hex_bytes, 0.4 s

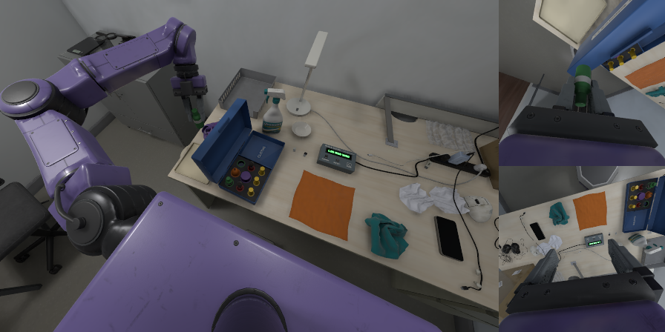R 399 119 167, 0 100 0, -91 0 42, 94. L -178 420 412, 3 89 -45, 100 0 7, 29. Base. Head 25 62. Camera 747, 0 88 47, 100 0 0

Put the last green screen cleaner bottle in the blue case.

8008008008008008000007B88EE82A932803A54BB6800800800800800
